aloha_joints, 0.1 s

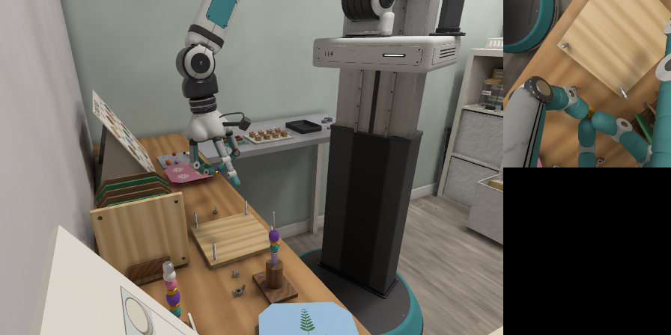R joints 13 52 98 9 35 15, 572 -99 138, -6 10 -99, 81 -58 -11, 8, tips 0 -11 133, 107 -35 135, 8 10 132, -7 9 132, -108 -35 134. Torso joints 864. Camera 1028 454 444, -67 -64 -38, -68 73 -2
[0.234, 0.905, 1.709, 0.152, 0.610, 0.267, 0.05, 0.000, -0.011, 0.133, 0.107, -0.035, 0.135, 0.008, 0.010, 0.132, -0.007, 0.009, 0.132, -0.108, -0.035, 0.134, 0.864]

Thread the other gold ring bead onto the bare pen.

[0.132, 0.901, 1.670, 0.164, 0.657, 0.284, 0.03, 0.000, -0.010, 0.132, 0.108, -0.035, 0.134, 0.007, 0.009, 0.131, -0.006, 0.009, 0.131, -0.108, -0.035, 0.134, 0.864]
